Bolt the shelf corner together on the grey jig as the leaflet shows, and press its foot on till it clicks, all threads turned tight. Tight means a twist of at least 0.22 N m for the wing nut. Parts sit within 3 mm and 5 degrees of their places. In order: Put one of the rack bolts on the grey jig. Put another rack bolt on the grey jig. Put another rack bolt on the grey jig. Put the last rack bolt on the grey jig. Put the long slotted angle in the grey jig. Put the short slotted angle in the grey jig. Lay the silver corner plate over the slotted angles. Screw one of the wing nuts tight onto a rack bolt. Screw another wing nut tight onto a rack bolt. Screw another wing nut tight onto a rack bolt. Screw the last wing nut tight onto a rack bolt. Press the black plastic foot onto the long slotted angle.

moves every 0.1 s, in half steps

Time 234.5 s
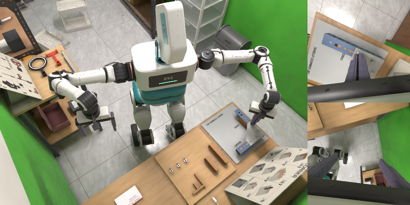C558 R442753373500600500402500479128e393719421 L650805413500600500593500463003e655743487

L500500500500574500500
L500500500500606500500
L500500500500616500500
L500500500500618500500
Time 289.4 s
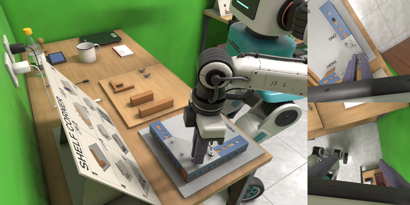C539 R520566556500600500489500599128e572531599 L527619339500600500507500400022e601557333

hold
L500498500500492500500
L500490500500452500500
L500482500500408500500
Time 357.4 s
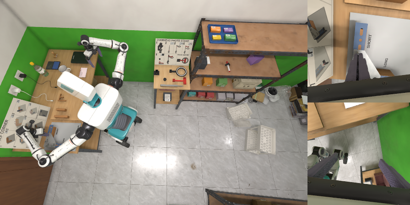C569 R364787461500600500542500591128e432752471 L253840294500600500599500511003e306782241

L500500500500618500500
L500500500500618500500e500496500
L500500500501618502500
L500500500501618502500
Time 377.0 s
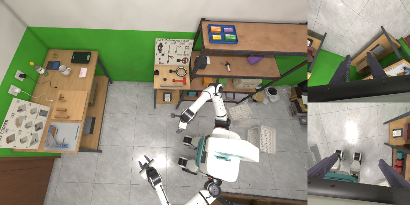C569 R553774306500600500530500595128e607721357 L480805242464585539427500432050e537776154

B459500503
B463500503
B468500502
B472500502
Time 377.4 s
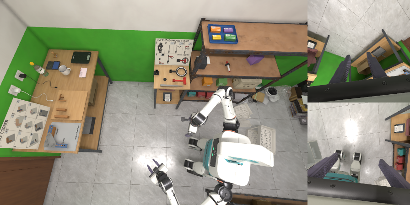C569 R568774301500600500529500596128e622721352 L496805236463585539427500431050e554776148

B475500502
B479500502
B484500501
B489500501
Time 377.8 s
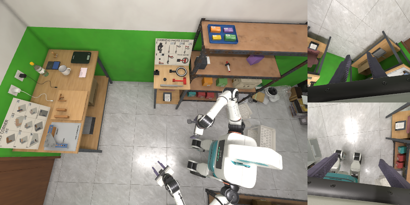C569 R577774298500600500529500596128e630721349 L505805232463585539428500431050e563776145

B493500500
hold
hold
hold
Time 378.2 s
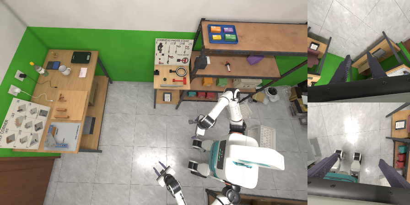C569 R579774297500600500529500596128e632721348 L507805232463585538428500431050e565776144

hold
hold
hold
B500500498
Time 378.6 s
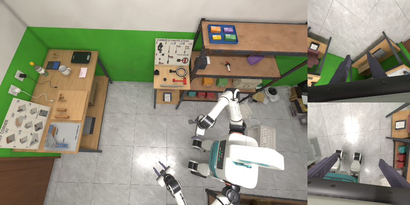C569 R579774297500600500529500596128e632721348 L507805232463585538428500431050e565776144

B501500493
B502500488
B503500483
B504500479
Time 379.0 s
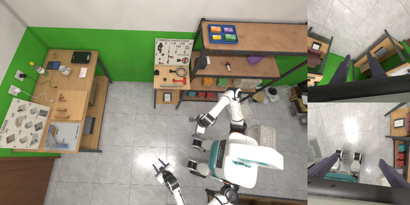C569 R580774301500600500533500595128e635721349 L506805238465585540425500434050e561776148

B504500474
L500500503 B505500469
R501500502 B506500465
B507500461
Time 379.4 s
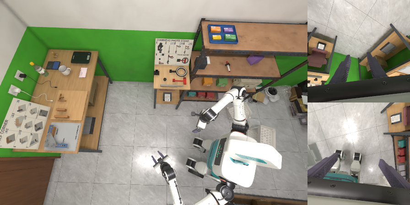C569 R584774309500600500542500591128e643721352 L504805254469585543419500442050e550776158

B507499456
B508499452
B509500448
B509500444
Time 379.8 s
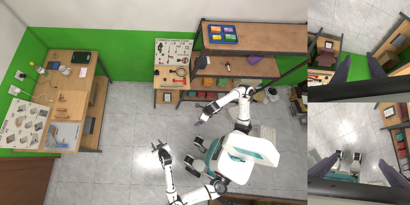C569 R592774321500600500555500583128e656721354 L504805279476585547411500455050e536776176

R500500500 B509499440
L501500502 B510499437
B511499434
B512500431
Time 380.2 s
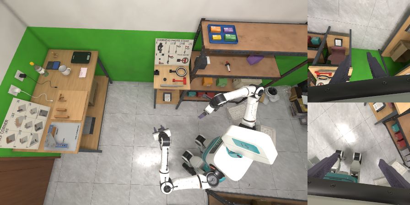C569 R605774334500600500571500571128e673721355 L510805311486585551404500473050e522776203

L500500500 B512500429
B512499426
B512499423
B513499421
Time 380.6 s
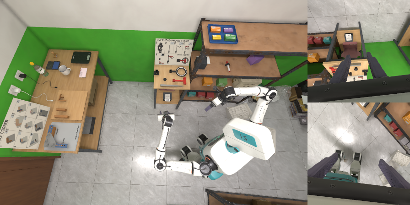C569 R622774346500600500585500553128e694721350 L525805345498585553400500496050e511776237

B513499420
B514499418
B514499417
B514499416
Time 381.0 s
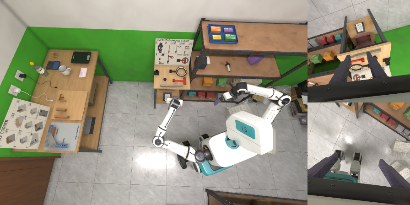C569 R644774355500600500595500530128e714721341 L550805378511585552402500521050e509776276

B514499415
R502500499 B514499415
B514499415
B514499415
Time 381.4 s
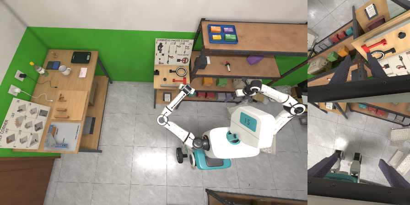C569 R669774357500600500600500504128e732722325 L584805404525585547411500546050e518776316

B514499415
B514498415
B513498416
B513499418
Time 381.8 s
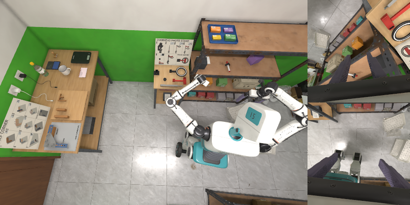C569 R693774353500600500598500478128e746722306 L623805420536585539426500567050e536776353

B513500420
B513499422
B513499423
B512499425
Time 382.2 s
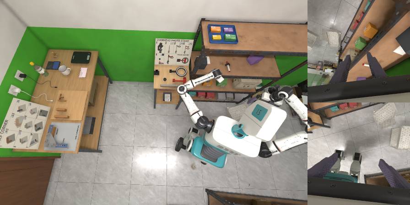C569 R713774344500600500589500455128e754722285 L661805426544585529444500583050e561776381

B512499428
B511499431
B511500434
B510500437
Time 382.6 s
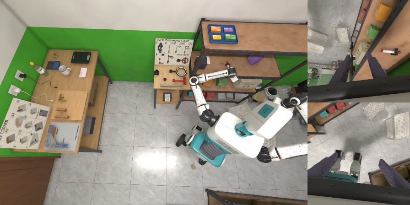C569 R728774332500600500578500438128e756722266 L695805423549585520463500593050e589776401

B510500441
B509499444
B509499448
R500500500 B508500452
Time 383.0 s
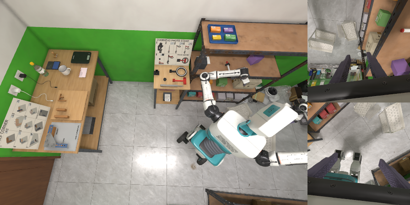C569 R739774320500600500567500425128e755722250 L721805416552585511479500598050e614776412

B507500456
L498500501 B506500460
B506500464
L498500501 B506500469
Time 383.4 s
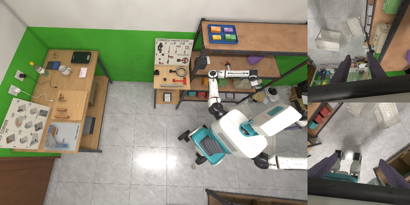C569 R745774311500600500557500418128e752722239 L739805408553585505491500600050e632776417

R500500503 L498500501 B505500474
B503500478
B502500483
L497500500 B502500488
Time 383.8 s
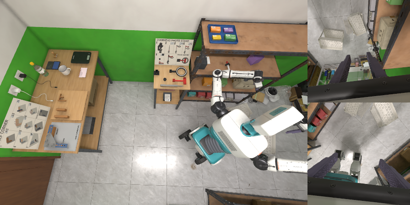C569 R748774307500600500552500415128e750721233 L747805404553585502497500600050e643776419

L498500501 B502500493
hold
hold
L500500500497498500486
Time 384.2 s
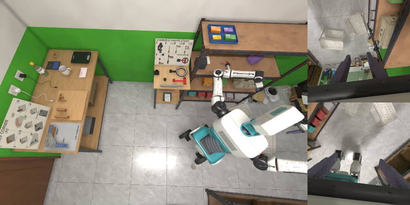C569 R748774306500600500551500414128e750721232 L748805403553585501498500600050e645776420

L500500500490482500500
L500500500477462500500
L500500500462442499500
L498502501452424499500
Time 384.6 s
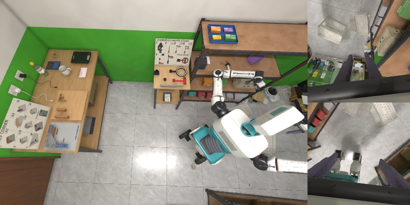C569 R748774306500600500551500414128e750721232 L748805403553585501464522591036e645777420

L498500501449416499500
L500500500447416500500
L500500500447416500500
L500500503447416500500e500500500
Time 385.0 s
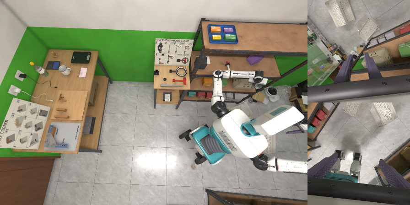C569 R748774306500600500551500414128e750721232 L748805403553585501421549537036e645778419

L500500503446414498500
L500500503446414498500
L500502503447416500500
L498502504447416500500
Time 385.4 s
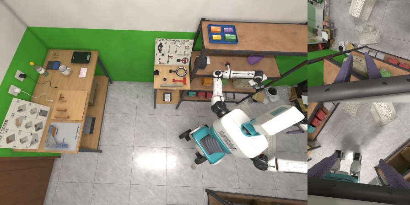C569 R748774306500600500551500414128e750721232 L748805404553585501422550463036e645779419

L497502502449416499500e496502501
L498502504448416497500
L498500504446414498500
L496500505446414498500
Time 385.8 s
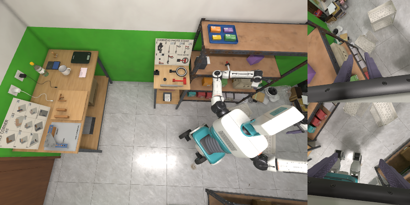C569 R748774306500600500551500414128e750721232 L747806405554584502466523409036e645780420

L496502508446416498500
L492504513446416498500e488504501
L492506519446416498500e484502502
L490508520445416497500e481506502
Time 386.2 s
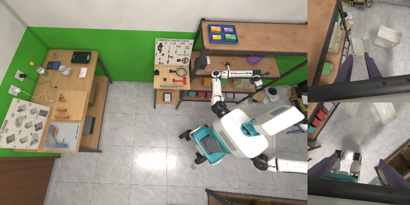C569 R748774306500600500551500414128e750721232 L746807408554584502529483406036e643781420

L488508524445414497500e481508502
L486508528446414496500e474506502
L484510535446416496500
L480512540444416495500
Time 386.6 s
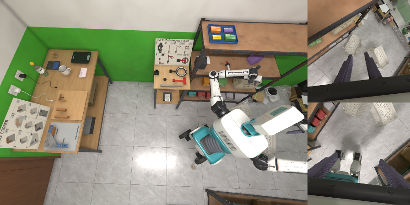C569 R748774306500600500551500414128e750721232 L742809415556583503575451456036e637783420

L478512544442416494500
L478514547444416492500
L474516552444416492500
L471516555442416494500
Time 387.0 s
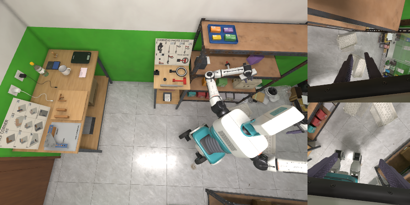C569 R748774306500600500551500414128e750721232 L737812426558581504576444532036e629785420

L471516557441416492500
L470518560441416492500
L468520564441418492500e459492496
L468520567443420491500
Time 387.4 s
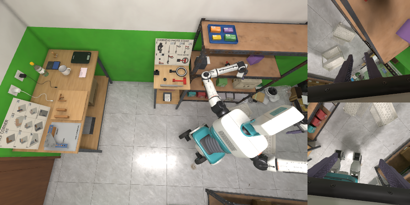C569 R748774306500600500551500414128e750722232 L730816440560579505533469589036e621785419

L465518572449428489500
L461522575457440490500
L459524579468454491500
L459524579478468491500
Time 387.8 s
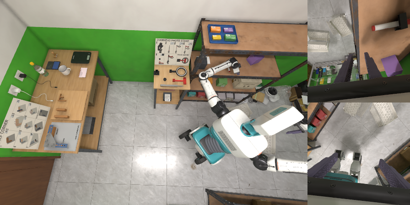C569 R748774306500600500551500414128e750722232 L722821456564577508492497600036e614784418

L461522575490482493500
L467518565499492496500
L477514545500496497500
L486508528
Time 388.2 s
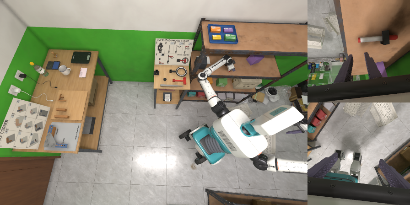C569 R748774306500600500551500414128e750722232 L715825469566575509485501599036e611784417

L492504513502500499500
hold
hold
hold
hold
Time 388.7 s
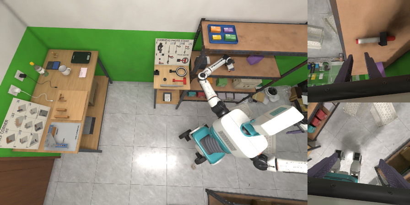C569 R748774306500600500551500414128e750722232 L715825470566574510485500599036e611784417

hold
hold
L502500499
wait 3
Re497512502 L496500505e503514500
L492502513
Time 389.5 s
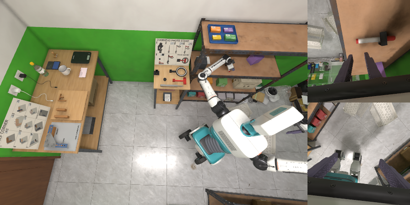C569 R748774306500600500551500414128e750723233 L714825470566574510485500599036e611785417

L487504525500498497500
L478506534
L470512543502498496500
L470512550501498494500
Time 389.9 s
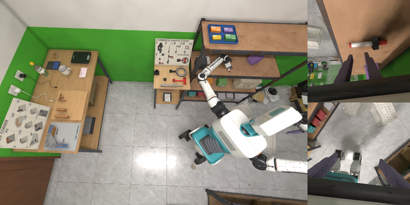C569 R748774306500600500551500414128e749723233 L710826477568573511484500599036e611787417

L472512552502496496500
L477516545500496497500
L483516538
L491516532
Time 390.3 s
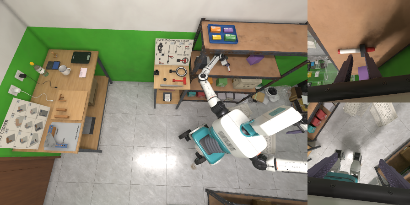C569 R748774306500600500551500414128e749723233 L705829487570571512483501598036e615789418

L497512522
L501508512
hold
hold
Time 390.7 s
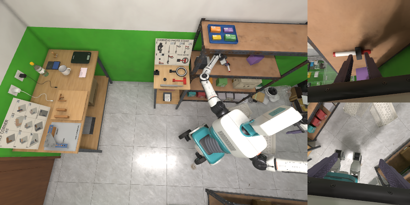C569 R748774306500600500551500414128e749723233 L705831490570571512483501598036e618790418

hold
hold
hold
L504504502502500499500
L508510501
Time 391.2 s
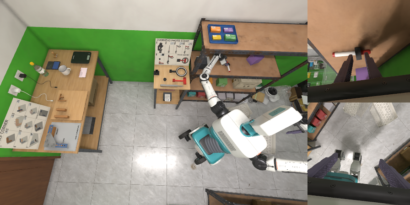C569 R748774306500600500551500414128e749723233 L705832490570570513482500598036e618790418

L513514500
L515514503
L514512502
L508508501
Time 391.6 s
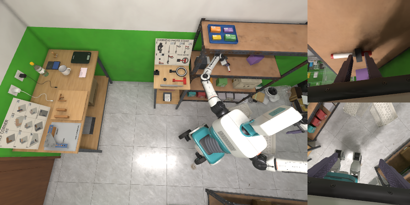C569 R748774306500600500551500414128e749723233 L708835490570570513482500598036e621792418

L504504502
L501502502500500500464
hold
L500500500
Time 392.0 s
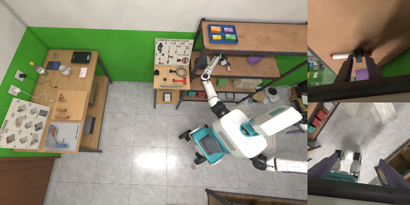C569 R748774306500600500551500414128e749723233 L708835491570570513482500598028e621792418

hold
hold
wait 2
L500496500
L500490500
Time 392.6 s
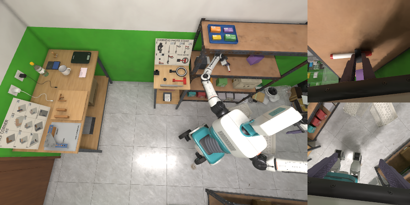C569 R748774306500600500551500414128e749723233 L708835491570570513482500598018e622792418

L500482500
L500474497
L505470486
L509470473500500503500
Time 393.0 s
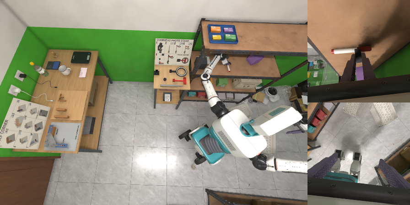C569 R748774306500600500551500414128e749723233 L709830489570570513482500598018e620790419

L515476453498502504500
L522482436498504504500
L526488425499508506500
L529488420502510506500
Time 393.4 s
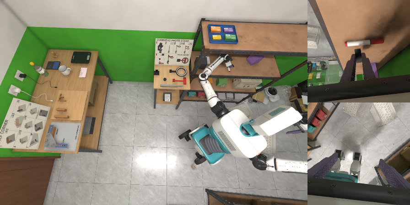C569 R748774306500600500551500414128e749723233 L713825477567573511485499599018e614788418

L534486419505514506500
L535482421508516507500e498488501
L539478423510518507500
L537476424513522508500
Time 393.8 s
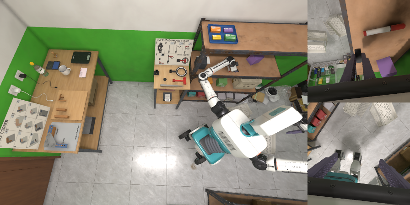C569 R748774306500600500551500414128e749723233 L721821459564576508496492600018e613786418

L539478423513522508500
L540480424513522508500
L540478424512522506500
L536478425512522506500
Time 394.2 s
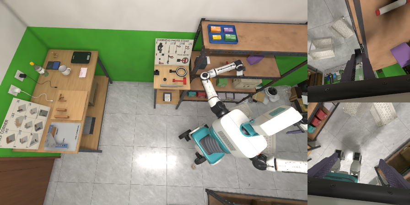C569 R748774306500600500551500414128e750723233 L730817442561579506513482598018e620787419

L531480429513522508500
L525482433514524509500
L503490448516530511500
L479498466520536513500
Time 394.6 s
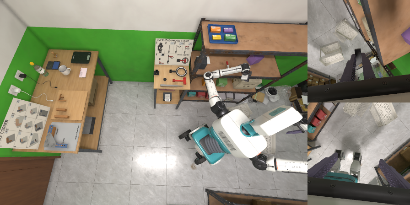C569 R748774306500600500551500414128e749723233 L734813428557582504533473590018e627787420

L457502483524540515500
L442508494525544516500
L435510497525546516500
L432510499525548516500
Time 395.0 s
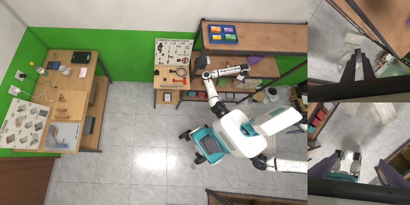C569 R748774306500600500551500414128e750723233 L723814426548588503563463568018e621785419

L432510499523548517500
L433510501521548517500
L434510500519550518500
L434510500518550517500
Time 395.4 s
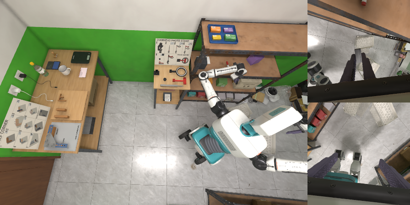C569 R748774306500600500551500414128e750723233 L708816425538593502587464533018e613782418

L433510501518550517500
L432508499516552518500
L432508499515552516500
L433510498512552516500
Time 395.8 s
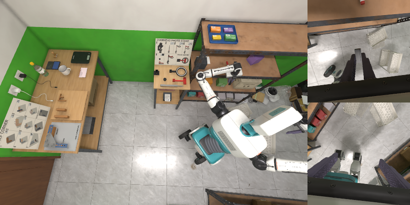C569 R748774306500600500551500414128e750723233 L693818425527596501596473493018e605779415

L433510498512552516500
L433508501511554517500
L433508501508554517500
L432508499507554515500
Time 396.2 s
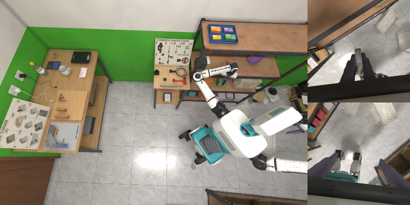C569 R748774306500600500551500414128e750723233 L678820425516599500587486453018e597776412

L432508499507554515500
L434508500505552516500e471492485
L440508500502548516500e476496485
L450506500501542512500e479494486
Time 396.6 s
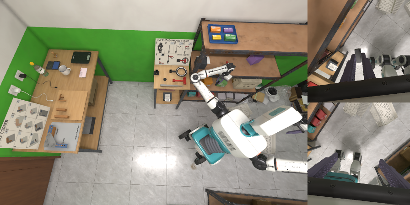C569 R748774306500600500551500414128e749723233 L664822425505600500563497423018e590773407

L464504499500530507500
L477502500499518506500
hold
hold
